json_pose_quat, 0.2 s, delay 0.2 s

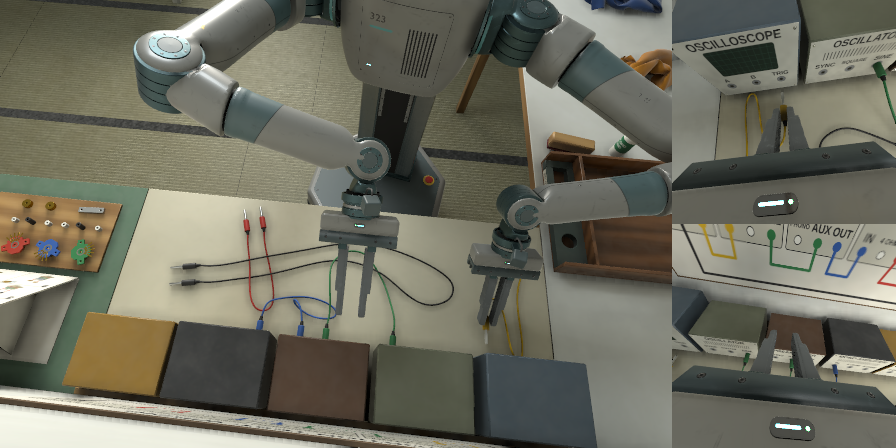R 705 59 215, 81 16 -57, 19 -98 0, 28. L 603 341 54, 63 13 -77, 20 -98 0, 13. Camera 865 76 925, -39 -12 -91, -30 95 1
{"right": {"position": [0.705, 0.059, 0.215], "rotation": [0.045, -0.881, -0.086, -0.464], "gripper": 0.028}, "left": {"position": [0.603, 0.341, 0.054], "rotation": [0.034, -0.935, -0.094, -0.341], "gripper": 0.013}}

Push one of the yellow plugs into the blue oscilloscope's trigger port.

{"left": {"position": [0.626, 0.344, 0.054], "rotation": [0.032, -0.935, -0.090, -0.341], "gripper": 0.000}}
